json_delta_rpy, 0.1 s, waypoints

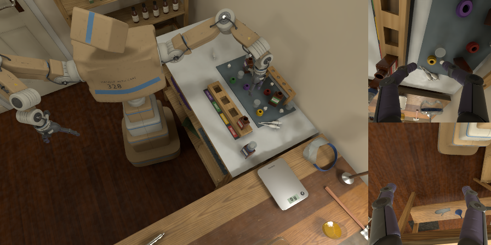R 301 -362 185, 0 0 -100, 0 100 0, 126, tips 0 -74 146, 0 74 147. L 275 683 164, 17 6 -98, -50 86 -3, 49, tips 0 33 146, 0 -33 147. Base. Camera 823 144 1145, -42 10 -90, 25 97 -1

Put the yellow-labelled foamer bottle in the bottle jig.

{"right": {"position": {"x": -0.1, "y": -0.5, "z": -0.1}, "rotation": {"roll": 0.0, "pitch": -0.1, "yaw": 0.0}}, "left": {"position": {"x": -75.5, "y": 54.5, "z": 5.0}, "rotation": {"roll": 1.8, "pitch": -0.3, "yaw": 14.9}, "thumb": {"thumb_x": 0.0, "thumb_y": 0.2, "thumb_z": -0.5}, "index": {"index_x": 0.0, "index_y": -0.1, "index_z": -0.1}}, "base": {"forward": 0.1, "left": 0.1, "turn_left": 0.0}}
